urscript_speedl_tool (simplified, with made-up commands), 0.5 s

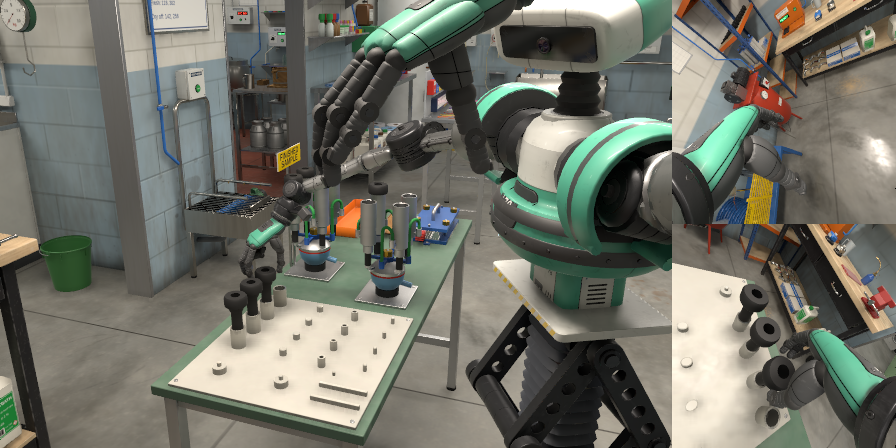R -191 645 1450, 1 100 0, -91 1 -41, 63, tips 15 8 124, 24 86 125, 6 85 125, -10 40 66, -21 39 60. L 52 111 453, 0 100 -1, 99 0 11, 96, tips 15 12 123, 21 -106 124, 4 -106 125, -13 -107 122, -28 -104 102. Base. Camera 780, 0 34 94, 100 1 0

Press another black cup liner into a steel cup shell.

right: speedl(in_tool([0.000, 0.000, 0.008, 0.00, 0.00, 0.00]), a=5)
right: rq_move(108)
right: set_thumb([0.000, 0.009, 0.000])
right: set_index([0.000, -0.009, 0.000])
right: set_middle([0.000, -0.009, 0.000])
right: set_ring([0.000, 0.000, 0.000])
right: set_little([0.000, 0.000, 0.000])
left: speedl(in_tool([0.000, 0.000, 0.000, 0.00, 0.00, 0.00]), a=5)
left: rq_move(0)
left: set_thumb([0.000, 0.000, 0.000])
left: set_index([0.000, 0.000, 0.000])
left: set_middle([0.000, 0.000, 0.000])
left: set_ring([0.000, 0.000, 0.000])
left: set_little([0.000, 0.000, 0.000])
set_base([0.000, 0.000, 0.000])
